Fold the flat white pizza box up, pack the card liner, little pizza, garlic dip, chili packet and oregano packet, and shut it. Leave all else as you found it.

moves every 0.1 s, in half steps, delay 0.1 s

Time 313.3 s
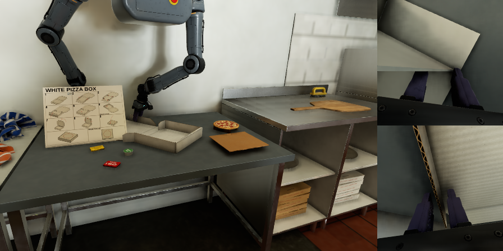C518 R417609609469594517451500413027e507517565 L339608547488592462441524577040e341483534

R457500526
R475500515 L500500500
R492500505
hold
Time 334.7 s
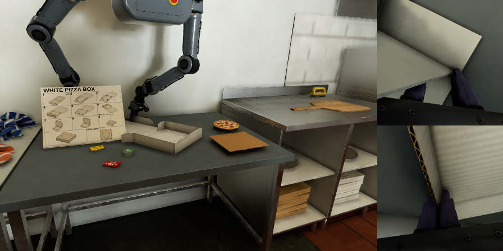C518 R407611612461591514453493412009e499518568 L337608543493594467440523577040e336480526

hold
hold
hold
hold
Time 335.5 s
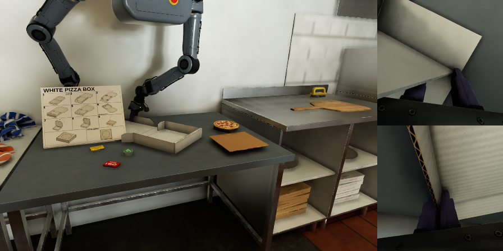C518 R407611612461591514453493412009e499518568 L337608543493594467440523577040e336480526

hold
hold
hold
hold
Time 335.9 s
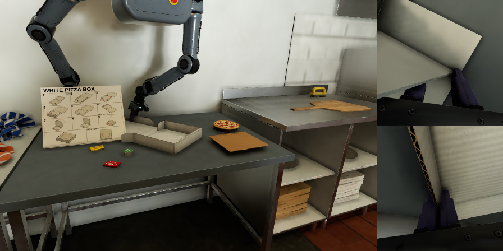C518 R407611612461591514453493412009e499518568 L337608543493594467440523577040e336480526

hold
hold
hold
R546522539
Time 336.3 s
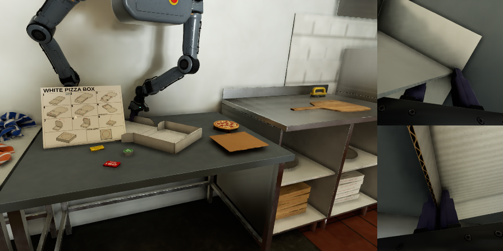C518 R407611612461591514453493412009e499518568 L337608543493594467440523577041e336480526

hold
hold
R548522540
hold
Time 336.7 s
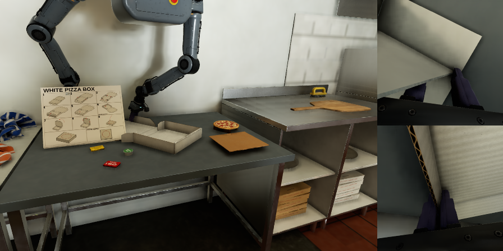C518 R407611612461591514453493412009e500518568 L337608543493594467440523577041e336480526

R550522541
hold
R551522540
R553522541
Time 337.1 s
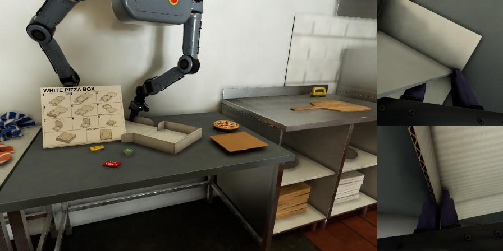C518 R408611612460591513453492412010e500518568 L337608543493594467440523577041e336480526

hold
hold
hold
hold
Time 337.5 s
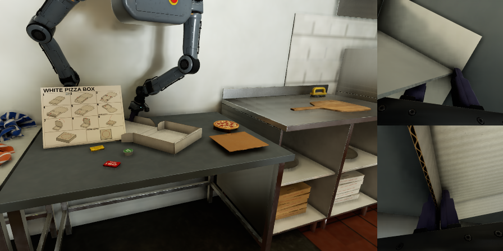C518 R408611612460591514453492412010e500518568 L337608543493594467440522577040e336480526

hold
hold
hold
hold
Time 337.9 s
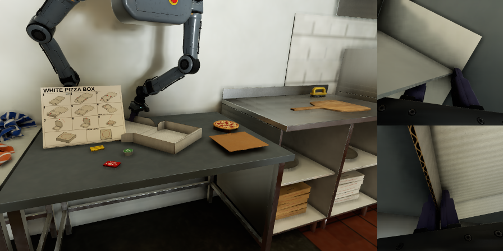C518 R408611612460591514453492412010e500518568 L337608543493594467440522577040e336480526

hold
hold
hold
hold
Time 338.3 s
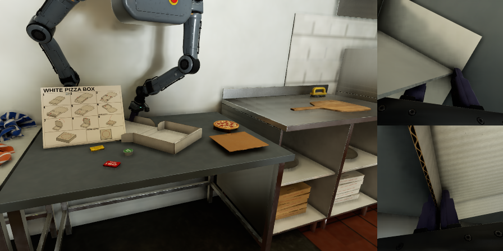C518 R408611612460591514453492412010e500518568 L337608543493594467440522577041e336480526

hold
hold
hold
hold
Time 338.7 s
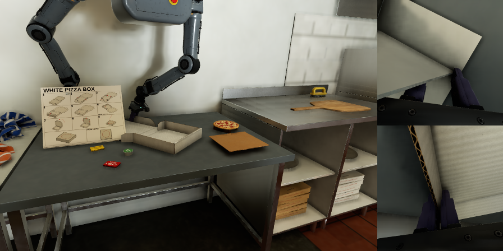C518 R408611612460591514453492412010e500518568 L337608543493594467440522577041e336480526

hold
hold
hold
hold
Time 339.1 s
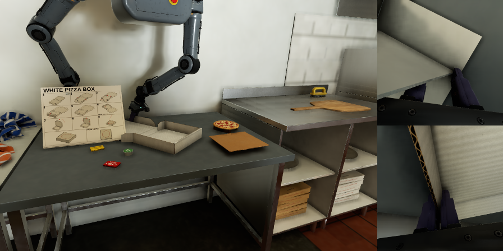C518 R408611612460591514453492412010e500518568 L337608543493594467440522577041e336480526

hold
hold
hold
hold
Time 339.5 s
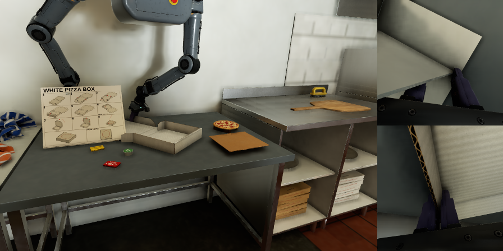C518 R408611612460591514453492412010e500518568 L337608543493594467440522577041e336480526

hold
hold
hold
hold
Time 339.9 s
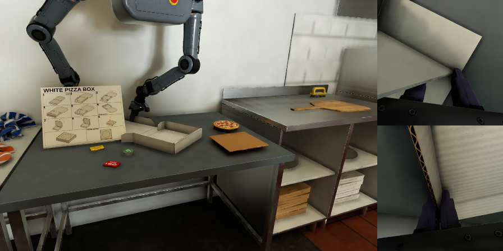C518 R408611612460591514453492412010e500518568 L337608543493594467440522577041e336480526

hold
hold
hold
hold
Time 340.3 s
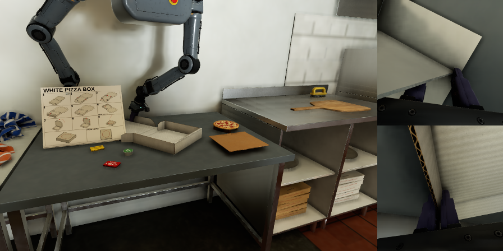C518 R408611612461591513453492412010e500518568 L337608543493594467440522577041e336480526

hold
hold
hold
hold
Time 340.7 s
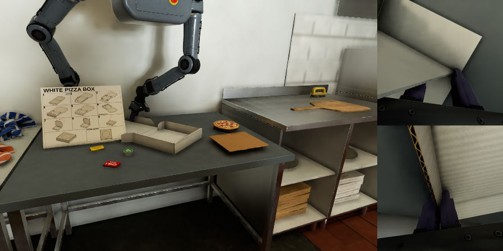C518 R408611612460591514453492412010e500518568 L337608543493594467440523577041e336480526

hold
hold
hold
hold
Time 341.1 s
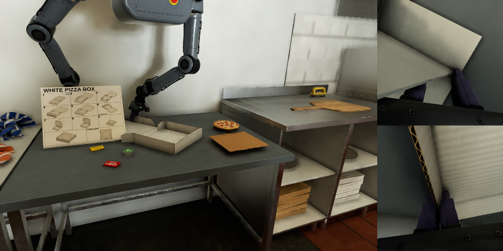C518 R408611612460591513453492412010e500518568 L337608543493594467440522577041e336480526

hold
hold
hold
hold
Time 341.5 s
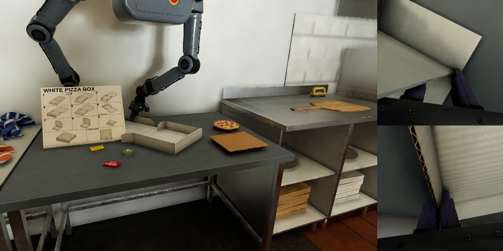C518 R408611612461591513453492412010e500518568 L337608543493594467440522577041e336480526

hold
hold
hold
hold
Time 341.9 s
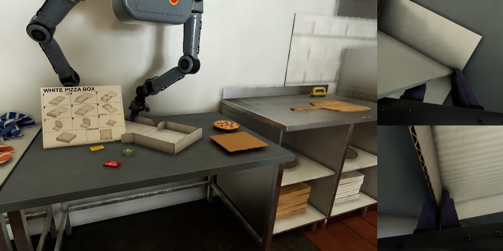C518 R408611612460591513453492412010e500518568 L337608543493594467440522577041e336480526

hold
hold
hold
hold
hold
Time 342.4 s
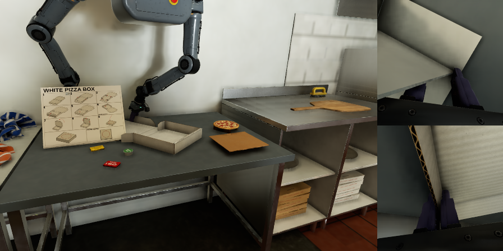C518 R408611612461591513453493412010e500518568 L337608543493594467440522577041e336480526

hold
hold
hold
hold
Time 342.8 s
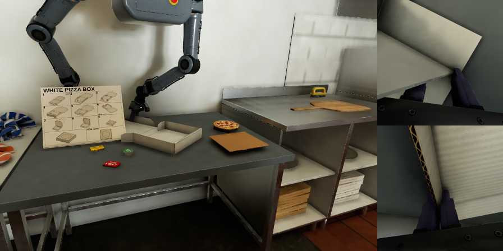C518 R408611612461591513453493412010e500518568 L337608543493594467440522577041e336480526

hold
hold
hold
hold
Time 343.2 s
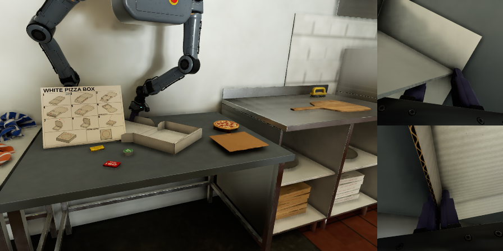C518 R408611612461591513453492412010e500518568 L337608543493594467440522577041e336480526

hold
hold
hold
L459502448
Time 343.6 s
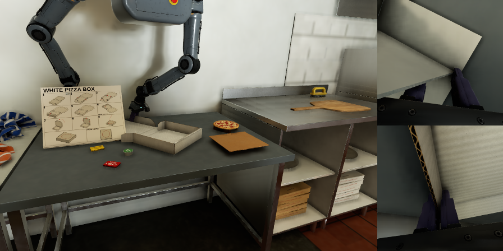C518 R408611612461591514453493412010e500518568 L337608543493594467440523577041e336480526

R547522542 L457502447
R549524543
hold
hold
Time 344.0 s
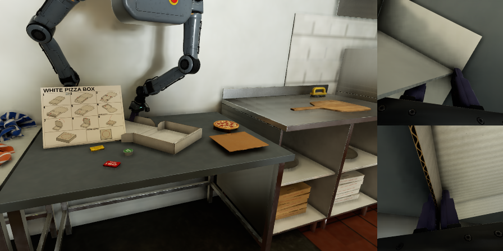C518 R408611612460591513453492412010e500518568 L337608543493594467440523577041e336480526

hold
hold
hold
hold
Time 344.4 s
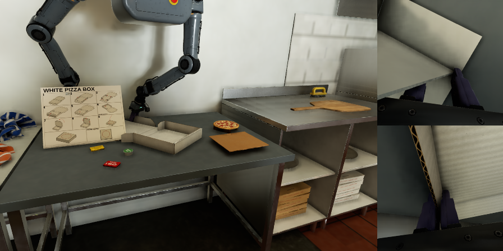C518 R408611612460591513453492412010e500518568 L337608543493594467440523577041e336480526

hold
hold
hold
hold
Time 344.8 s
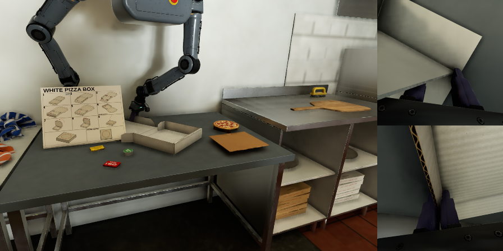C518 R408611612460591513453492412010e500518568 L337608543493594467440522577041e336480526

hold
hold
hold
hold
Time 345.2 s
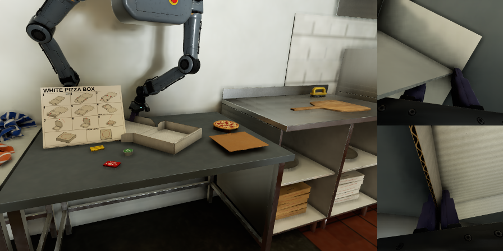C518 R408611612460591513453492412010e500518568 L337608543493594467440522577041e336480526

hold
hold
hold
hold
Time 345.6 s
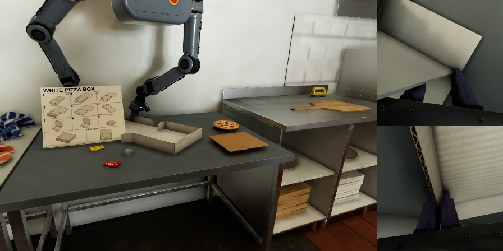C518 R408611612460591513453492412010e500518568 L337608543493594467440522577041e336480526

hold
hold
hold
hold
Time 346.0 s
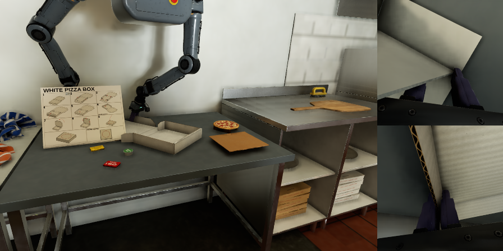C518 R408611612460591513453492412010e500518568 L337608543493594467440523577041e336480526

hold
hold
hold
hold
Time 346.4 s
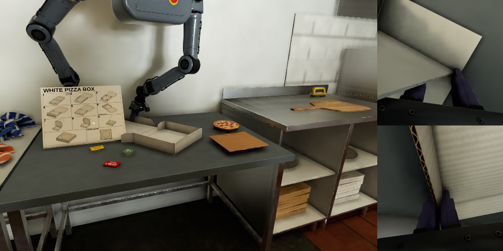C518 R408611612460591513453492412010e500518568 L337608543493594467440522577041e336480526

hold
hold
hold
hold
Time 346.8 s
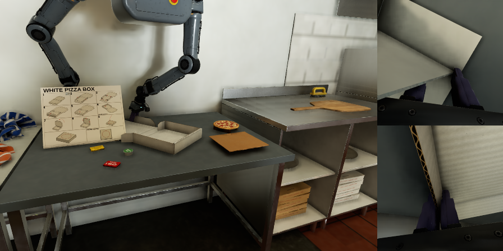C518 R408611612461591513453492412010e500518568 L337608543493594467440522577041e336480526

hold
hold
hold
hold
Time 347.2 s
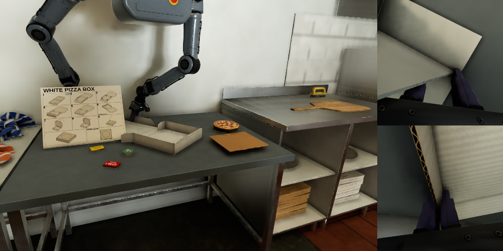C518 R408611612460591513453492412010e500518568 L337608543493594467440522577041e336480526

hold
hold
hold
hold
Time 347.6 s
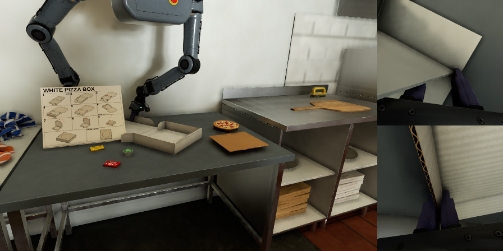C518 R408611612460591513453492412010e500518568 L337608543493594467440523577041e336480526

hold
hold
hold
hold
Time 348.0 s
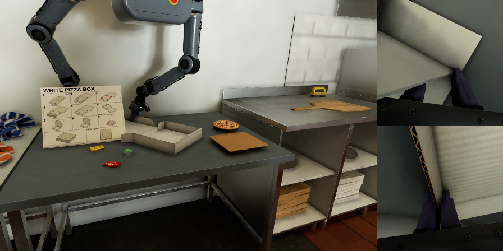C518 R408611612460591513453492412010e500518568 L337608543493594467440523577041e336480526

hold
hold
hold
hold
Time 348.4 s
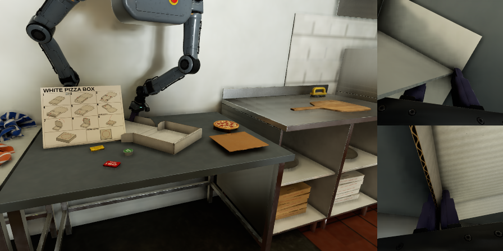C518 R408611612461591513453492412010e500518568 L337608543493594467440522577041e336480526

hold
hold
hold
hold
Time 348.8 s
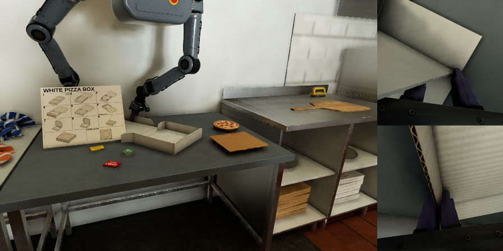C518 R408611612460591513453492412010e500518568 L337608543493594467440522577041e336480526

hold
hold
hold
hold
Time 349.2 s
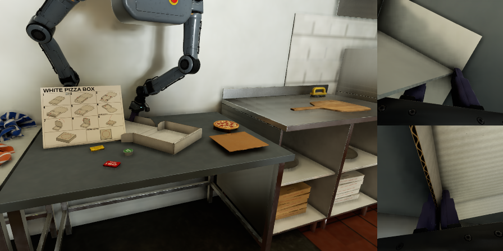C518 R408611612461591513453492412010e500518568 L337608543493594467440522577041e336480526

hold
hold
hold
hold
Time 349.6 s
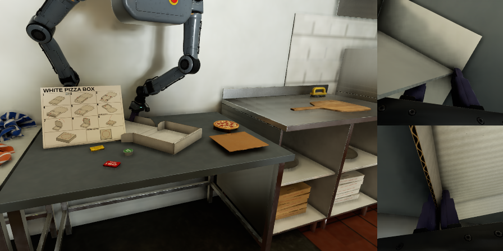C518 R408611612460591513453492412010e500518568 L337608543493594467440523577041e336480526

hold
hold
hold
hold
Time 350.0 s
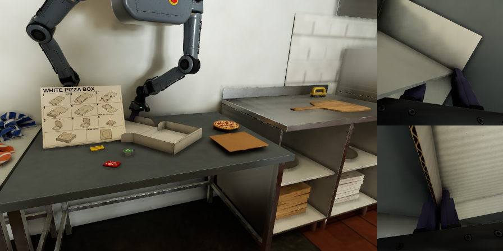C518 R408611612460591513453492412010e500518568 L337608543493594467440523577041e336480526

hold
hold
hold
hold
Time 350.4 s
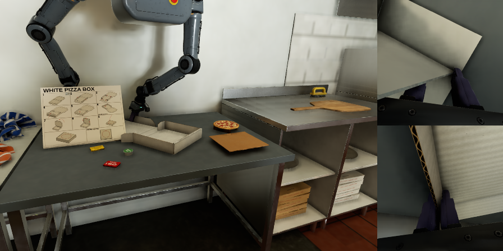C518 R408611612460591513453492412010e500518568 L337608543493594467440523577041e336480526

hold
hold
hold
hold
hold
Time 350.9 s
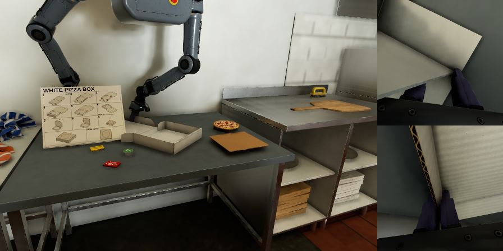C518 R408611612460591513453492412010e500518568 L337608543493594467440523577041e336480526

hold
hold
R550524541
L461502449
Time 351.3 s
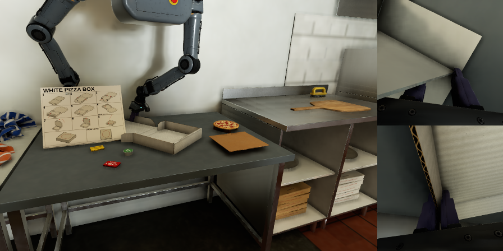C518 R408611612460591513453492412010e500518568 L337608543493594467440523577041e336480526

R552524542
hold
R553524541
R554524542
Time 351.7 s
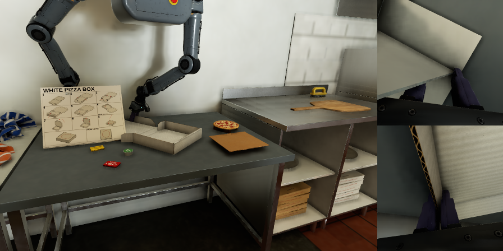C518 R408611612460591513453492412010e501518568 L337608543493594467440522577041e336480526

hold
hold
R557524541
hold
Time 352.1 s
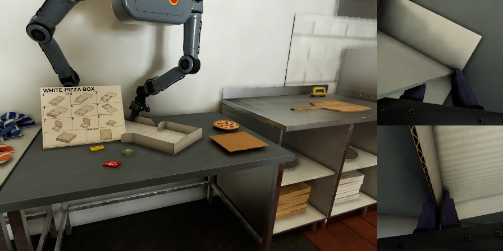C518 R409611612460591513453492412010e501518568 L337608543493594467440522577041e336480526

hold
R554524542 L461502449
hold
hold
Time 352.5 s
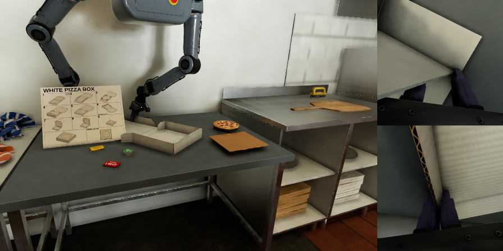C518 R409611612460590514453492412010e501518568 L337608543493594467440522577041e336480526

hold
hold
hold
hold
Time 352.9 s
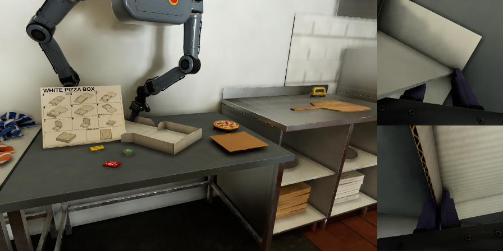C518 R409611612460591513453492412010e501518568 L337608543493594467440522577041e336480526

hold
hold
hold
hold
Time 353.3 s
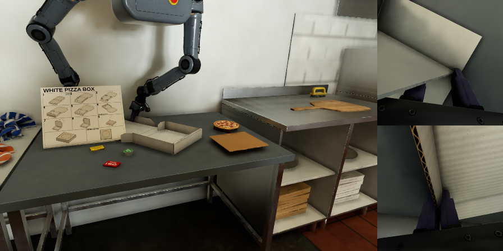C518 R409611612460591513453492412010e501518568 L337608543493594467440522577041e336480526

hold
hold
hold
hold
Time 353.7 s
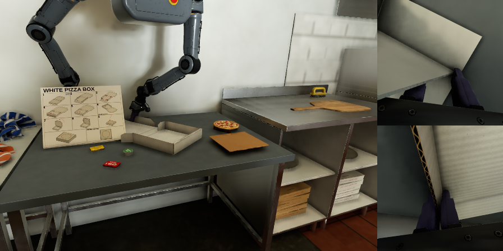C518 R409611612460591513453492412010e501518568 L337608543493594467440522577041e336480526

hold
hold
hold
hold
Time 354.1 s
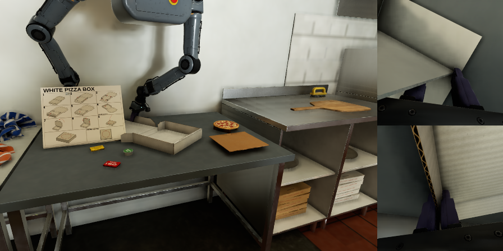C518 R409611612460591513453492412010e501518568 L337608543493594467440522577041e336480526

hold
hold
hold
hold
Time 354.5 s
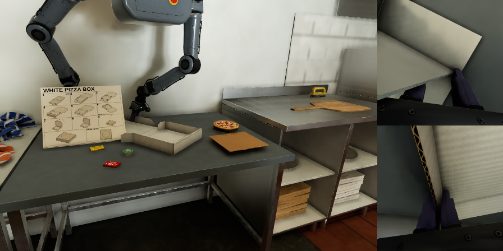C518 R409611612460591513453492412010e501518568 L337608543493594467440522577041e336480526

hold
hold
hold
hold
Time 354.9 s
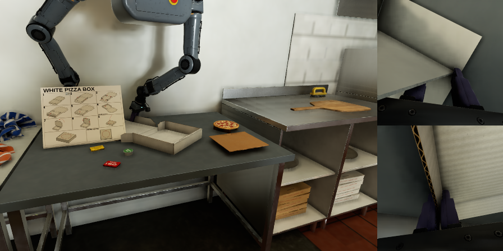C518 R409611612460591513453492412010e501518568 L337608543493594467440522577041e336480526

hold
hold
hold
hold
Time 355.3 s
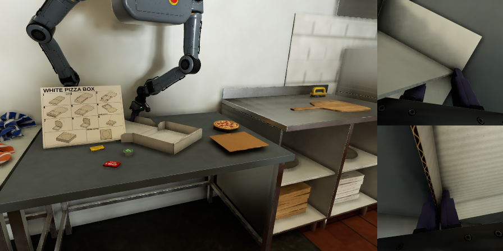C518 R409611612460591513453492412010e501518568 L337608543493594467440522577041e336480526

hold
hold
hold
hold
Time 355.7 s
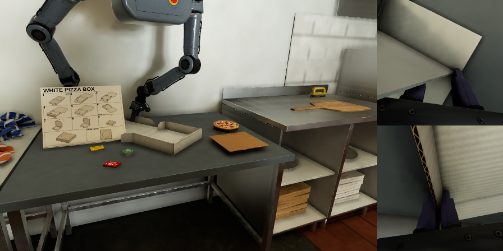C518 R409611612460591513453492412010e501518568 L337608543493594467440522577041e336480526

hold
hold
hold
hold
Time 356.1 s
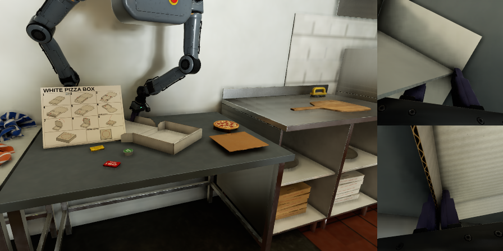C518 R409611612460591513453492412010e501518568 L337608543493594467440522577041e336480526

hold
hold
hold
hold
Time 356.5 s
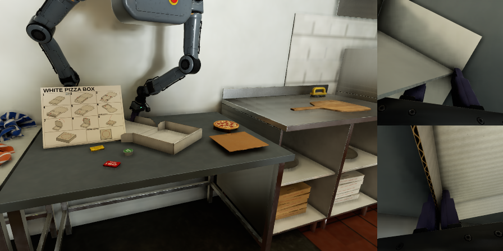C518 R409611612460591513453492412010e501518568 L337608543493594467440522577041e336480526

hold
hold
hold
hold
